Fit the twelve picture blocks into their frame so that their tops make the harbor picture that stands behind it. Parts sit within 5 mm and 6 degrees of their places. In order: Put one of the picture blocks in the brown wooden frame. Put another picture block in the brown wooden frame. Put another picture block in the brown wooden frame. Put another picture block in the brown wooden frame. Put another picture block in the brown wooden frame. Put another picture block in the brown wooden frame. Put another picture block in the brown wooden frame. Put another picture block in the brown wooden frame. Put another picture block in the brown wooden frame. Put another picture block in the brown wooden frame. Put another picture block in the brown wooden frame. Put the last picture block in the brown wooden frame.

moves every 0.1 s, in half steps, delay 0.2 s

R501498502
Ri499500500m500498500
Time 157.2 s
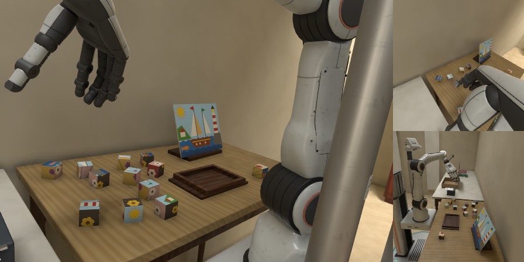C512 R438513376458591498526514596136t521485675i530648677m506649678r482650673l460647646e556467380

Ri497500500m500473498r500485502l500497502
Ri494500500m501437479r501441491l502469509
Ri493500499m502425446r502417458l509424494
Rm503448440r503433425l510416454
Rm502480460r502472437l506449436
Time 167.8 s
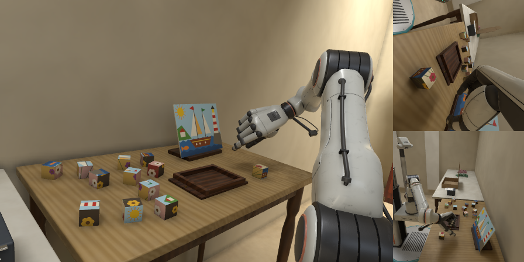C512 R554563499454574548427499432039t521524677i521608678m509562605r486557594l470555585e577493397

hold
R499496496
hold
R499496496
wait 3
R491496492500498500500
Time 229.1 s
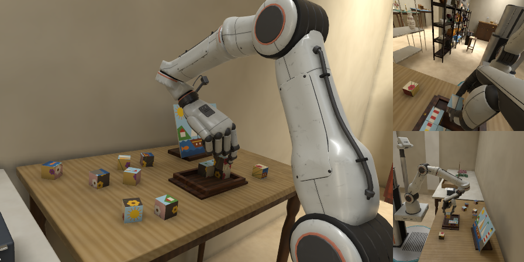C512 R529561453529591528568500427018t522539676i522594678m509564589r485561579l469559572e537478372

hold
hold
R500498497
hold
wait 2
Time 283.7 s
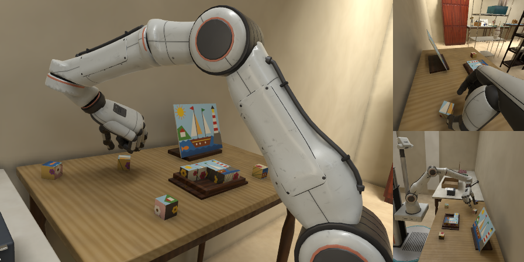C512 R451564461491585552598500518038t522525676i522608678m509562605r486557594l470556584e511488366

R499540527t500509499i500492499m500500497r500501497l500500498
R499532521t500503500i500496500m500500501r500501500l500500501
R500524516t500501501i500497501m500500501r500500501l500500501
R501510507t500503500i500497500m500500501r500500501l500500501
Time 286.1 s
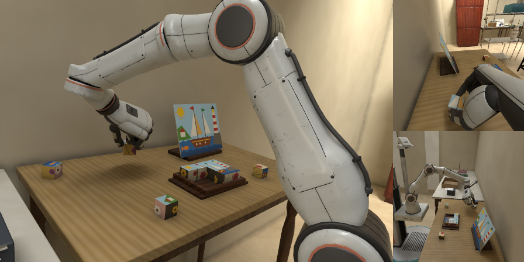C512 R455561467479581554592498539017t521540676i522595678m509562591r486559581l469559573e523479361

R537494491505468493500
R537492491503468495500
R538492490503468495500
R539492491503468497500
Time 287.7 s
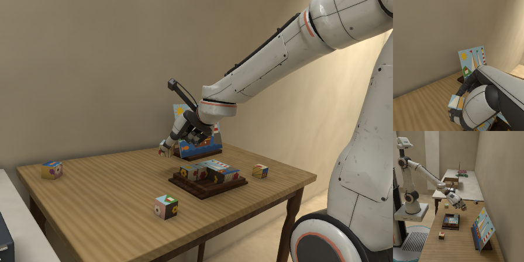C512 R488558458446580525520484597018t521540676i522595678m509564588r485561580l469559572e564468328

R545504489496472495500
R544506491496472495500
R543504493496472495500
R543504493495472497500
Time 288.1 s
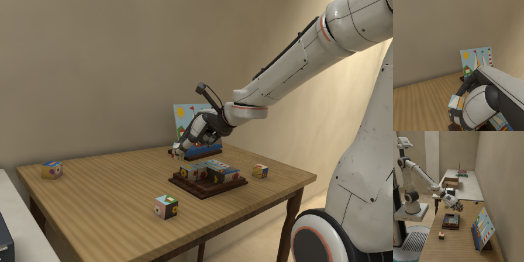C512 R498558455443582512499484599018t521540676i522595678m509564588r485561580l469559572e562468326

R543506493493470495500
R543506493493468495500
R539504494492468496500
R536504494492468496500
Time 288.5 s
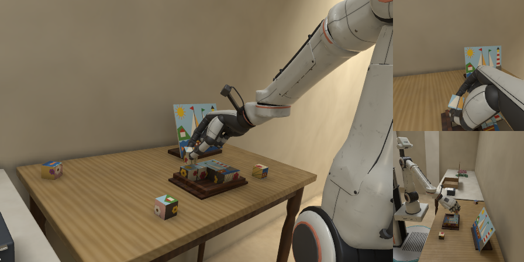C512 R508560452445584497477488597018t521540676i522595678m509564588r485561580l469559572e560467332

R535504495492468496500
R533504496492466496500
R530504496493466495500
R527502496495468497500
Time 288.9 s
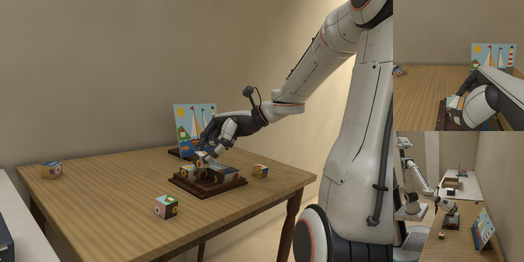C512 R515560450449584482457493590018t521540676i522595678m509564588r485561580l469559572e560467341

R522500495495472497500
R516502497495478497500
R512502498497484497500
hold
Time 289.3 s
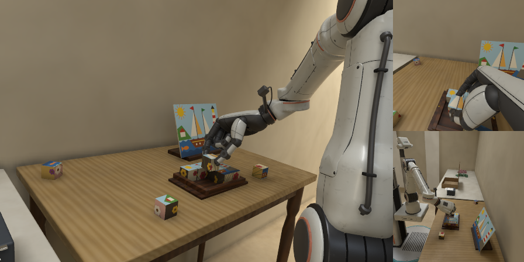C512 R522561448459585467436499577018t521540676i522595678m509564588r485561580l469559572e562469354

R502498499500498500500
R499498498
hold
hold
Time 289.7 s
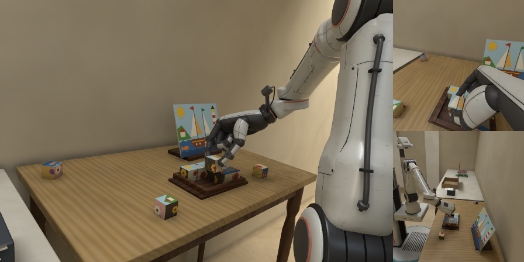C512 R524561448462585464432500573018t521540676i522595678m509564588r485561580l469559572e562469356

hold
R499500498
R496500498
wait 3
R505516496
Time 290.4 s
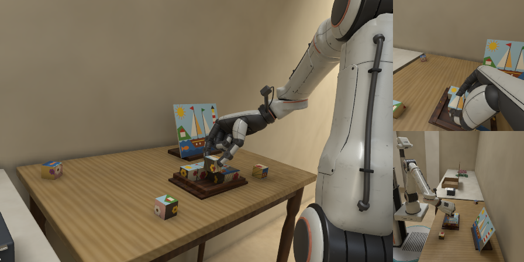C512 R523562448461585464432500573018t521540676i522595678m509564588r485561580l469559572e562469356

R506534495
R506542498
R504538502
R505532503
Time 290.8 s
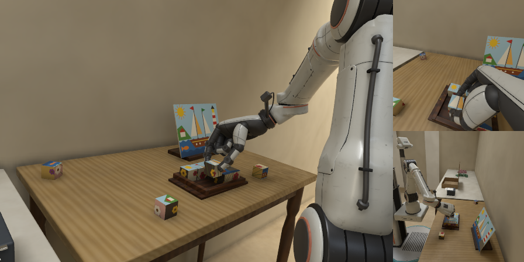C512 R524568447461585464432500573018t521540676i522595678m509564588r485561580l469559572e562470358

R505524503
R504514502
R501510502t501516496i502484496
Rt500505499i500495499
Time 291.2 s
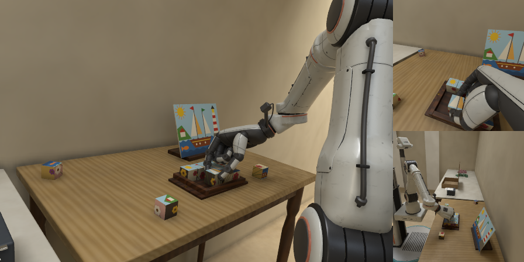C512 R525573448461585464432500573018t521540676i522595678m509564588r485561580l469559572e563471362

Rt500499500i500501500
R502498499t500499500i500501500
Rt500499500i500501500
Rt500498500i500502500
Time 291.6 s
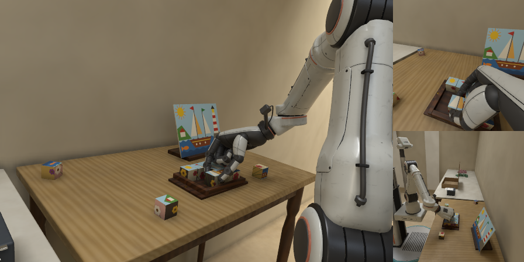C512 R525574449461585464432500573021t521539676i521597678m509564588r485561580l469559572e563471362

Rt500496500i500504500
hold
Rt500496500i500501500m500498507r500498505l500500504
Rt500497500m500499508l500499505
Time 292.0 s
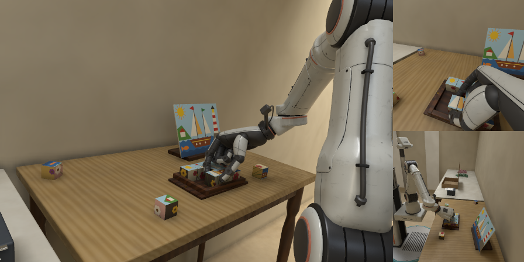C512 R525574449461585464432500573026t521535676i521601678m509564588r485561580l469559572e563471362

R499498498501500502500t500497500i500501500m500499508r501496506l500497508
R503494497509500508500i500501500m500500508r500498508l501498505
R506492495518500516500m500500503
R507490492523502522500m500500503r500501505l501500502
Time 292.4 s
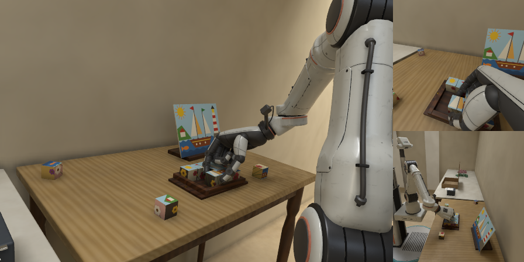C512 R525574449460585465432498573029t521532676i521602678m509563598r486557587l469557580e563471362

R505490493526500526500m500500503l500500502
R503492497524500524500r500500502l500500502
R498494501519500521500m500500503l501499502
R488496510511500514500
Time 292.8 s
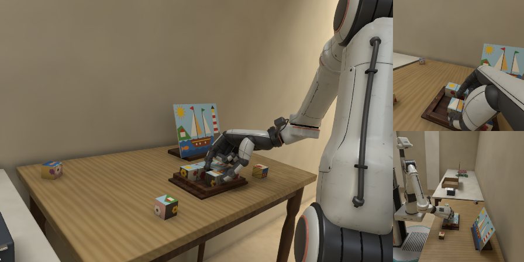C512 R525572449447582481434474571029t521531676i521602678m509562603r486557593l469557583e565470359

R481498521
R478500523
R479500522
R483500517
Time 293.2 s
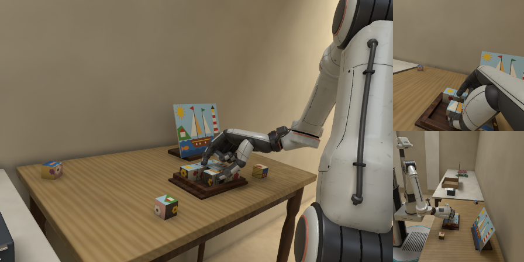C512 R522571453440579486437464569030t521531676i522602678m509562605r486557594l470556584e566471363

R489498512
R497498500
R503498495t500500501
hold
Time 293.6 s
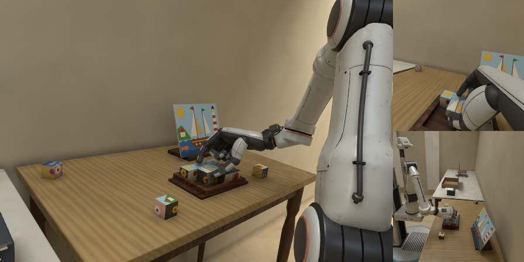C512 R519571455441579486437465569030t521531676i522602678m509562605r486557594l470556584e565472365

hold
R500500497
Rt500500499
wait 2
R502486499
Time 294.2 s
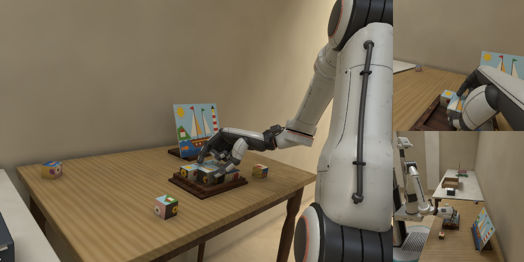C512 R520571455440579486437464569029t521531677i522602678m509562605r486557594l470556584e565472364

R503472500500502500500t500496500i500504500
R510458502499506498500t500494500i500506500
R518458503496512498500
R532468505494520499500
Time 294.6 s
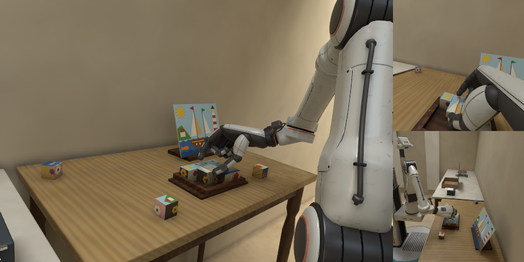C512 R521566455440579487438465570035t521528676i522606678m509562605r486557594l470556584e565470361

R542484507492528499500
R546492509492532499500
R549494510492534499500
R549496510490534500500
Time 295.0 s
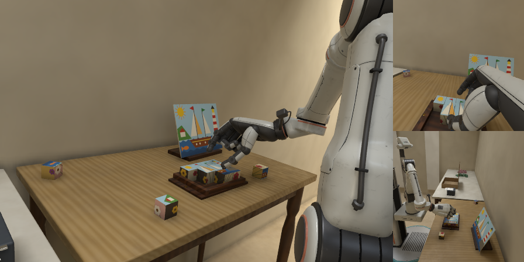C512 R528562457439579493450469581038t521525676i521608678m509562605r486557594l470556584e564469355

R550496511490536500500
R550496511490536500500
R549496510491534502500
R549498510491534502500
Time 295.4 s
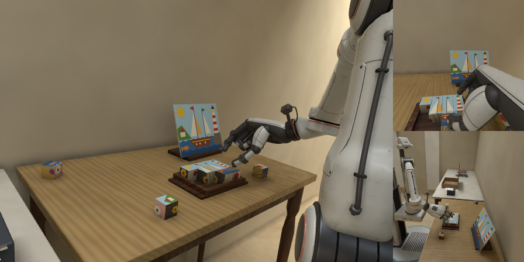C512 R540561460437578505477476594038t521525676i521608678m509562605r486557594l470556584e563467345

R547502511491534502500
R547504511491534502500
R547504511493534503500
R547504511493536503500
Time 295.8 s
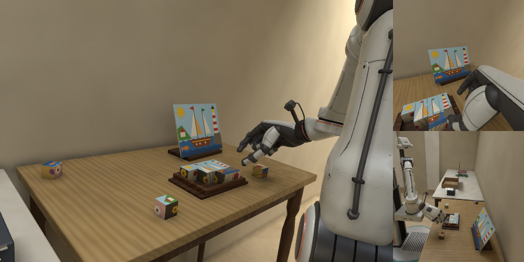C512 R551561463438576516503482598038t521525676i521608678m509562605r486557594l470556584e561467339

R549508510493536503500
R547508511494534505500
R547510511492536506500
R547510511494536505500
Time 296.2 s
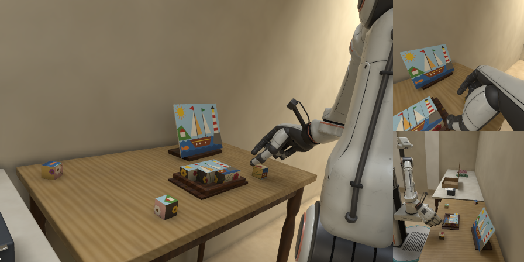C512 R560562466439575526526487596038t521525676i521608678m509562605r486557594l470556584e560467336

R544510511495534507500
R544512511495534507500
R544512511495536507500
R539508510498532507500
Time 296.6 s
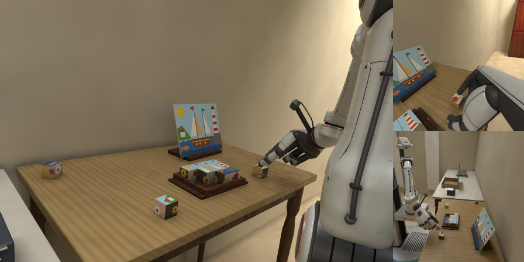C512 R572565469444573540553495584038t521525676i521608678m509562605r486557594l470556584e559467334

R532508508497526505500
R524508504498520504500
R514504502498512501500
R506500501500506500500
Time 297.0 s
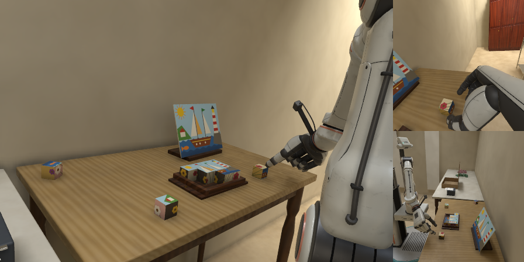C512 R580566471449571549569500572038t521525676i521608678m509562605r486557594l470556584e559467334

hold
hold
R487518513
R474538526t500503500i500498500
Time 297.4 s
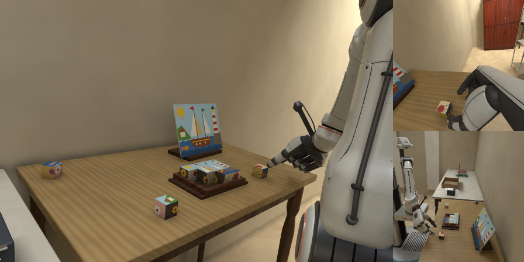C512 R581566471450570551571500570038t521525676i521608678m509562605r486557594l470556584e559467334

R470546529t500504500i500497500
R473540527t501510499i501492499m500500497r500501497l500500498
R479530519t500504500i500497500m500500501r500501500l500500501
R486522514i500498500l500500501
